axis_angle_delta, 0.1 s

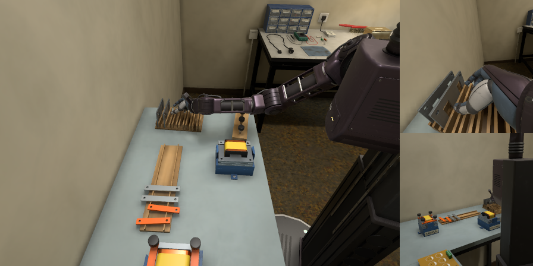R 683 -164 75, 79 20 -58, 25 -97 0, 30, tips 12 10 104, 12 69 106, 5 36 62, -8 34 55, -18 33 50. Base. Camera 292 587 662, 25 -71 -66, -94 -34 1

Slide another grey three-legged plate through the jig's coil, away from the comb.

position: 0.8 0.2 -0.5; gripper: 3.1; thumb: 0.0 0.0 0.0; index: 0.0 0.0 0.0; middle: 0.0 0.0 -0.1; ring: 0.0 0.0 -0.1; little: 0.0 0.0 0.0
base: 0.0 0.0 0.0
